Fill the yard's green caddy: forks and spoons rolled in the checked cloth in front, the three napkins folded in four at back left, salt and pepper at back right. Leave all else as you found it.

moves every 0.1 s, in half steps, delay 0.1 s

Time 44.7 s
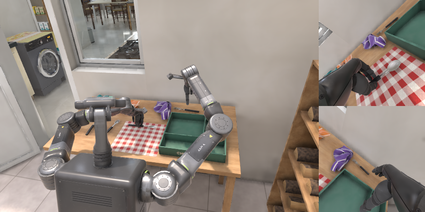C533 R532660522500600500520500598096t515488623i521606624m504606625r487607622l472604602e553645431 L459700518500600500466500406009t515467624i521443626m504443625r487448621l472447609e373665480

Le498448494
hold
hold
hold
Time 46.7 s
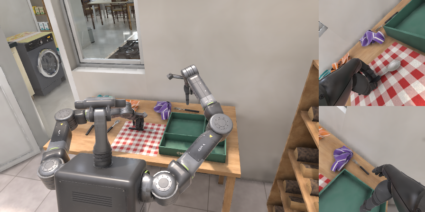C533 R532660522500600500520500598096t515488623i521606624m504606625r487607622l472604602e553645431 L458708520500600500466500406009t515467624i521443626m504443625r487448621l472447609e371660479

L498498498t500501500i500499500m500499500r500499500l500499500
Lt500502500i500498500m500498500r500498500l500498500
Lt500502500i500497500m500497500r500497500l500497500
Lt500502500i500497500m500496500r500496500l500496500
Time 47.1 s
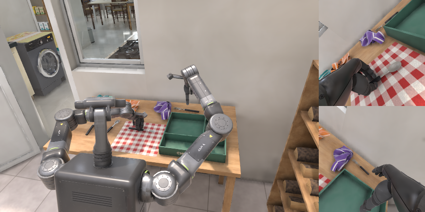C533 R532660522500600500521500598096t515488623i521606624m504606625r487607622l472604602e553645431 L458708520500600500466500406013t515469625i521441626m504442625r487446621l472446609e371660479

Lt500507500i500490500m500491500r500490500l500491500
Lt500509499i500488499m500489500r500485500l500485500
Lt500506500r500487500l500488500
Li500496500r500491500l500491500
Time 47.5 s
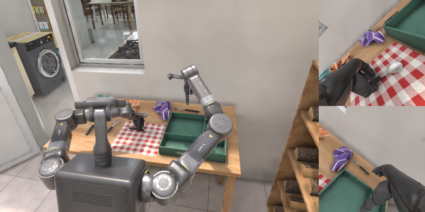C533 R532660522500600500520500598096t515488623i521606624m504606625r487607622l472604602e553645431 L458708520500600500466500406027t515475624i521433626m504434625r487437621l472437609e371660479

Li500499500m500498500l500494500
Ll500496500
hold
hold
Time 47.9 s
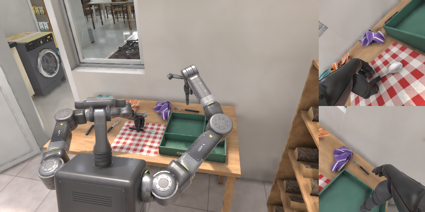C533 R532660522500600500520500598096t515488623i521606624m504606625r487607622l472604602e553645431 L458708520500600500466500406034t515478625i521429625m504429625r487428621l472426609e371660479

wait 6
L498494498
L498488498
L498482498
L496478498e500484498
L494476499
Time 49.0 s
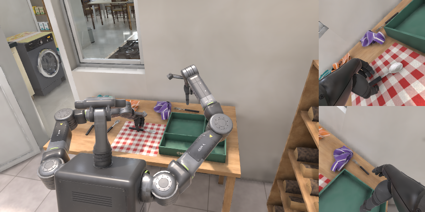C533 R532660522500600500520500598096t515488623i521606624m504606625r487607622l472604602e553645431 L458707520500600500466500406034t515478625i521429625m504429625r487428621l472426609e371659479

L492474499
L490474499
L488472501500504500500
L484472501500514500500
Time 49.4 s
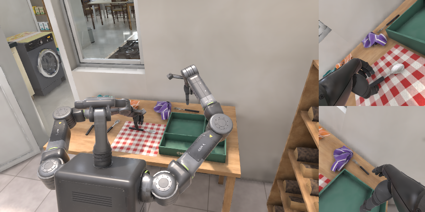C533 R532660522500600500520500598096t515488623i521606624m504606625r487607622l472604602e553645431 L457703520500600500466500406034t515478625i521429625m504429625r487428621l472426609e370656479

L480472500500524500500
L476472500500532500500
L472474500500532500500
L470474503500534498500
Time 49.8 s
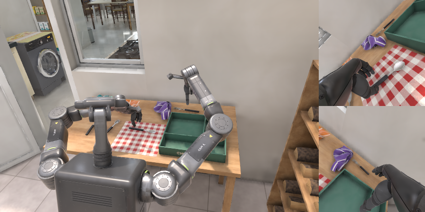C533 R532660522500600500520500598096t515488623i521606624m504606625r487607622l472604602e553645431 L453698520500600500454500411034t515478625i521429625m504429625r487428621l472426609e365655478

L468478503500536498500
L466480503500536500500
L464482503500536500500
L462482501500538500500e469506489
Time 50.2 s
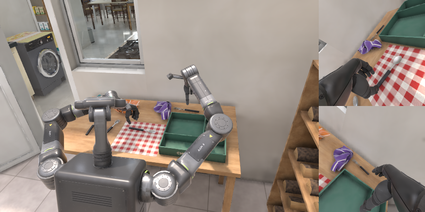C533 R532660522500600500520500598096t515488623i521606624m504606625r487607622l472604602e553645431 L447693521500600500432500426034t515478625i521429625m504429625r487428621l472426609e356657475

L460484501500540500500e469508489
L458486504500540500500e475508490
L458490504500540500500
L458492504500538500500
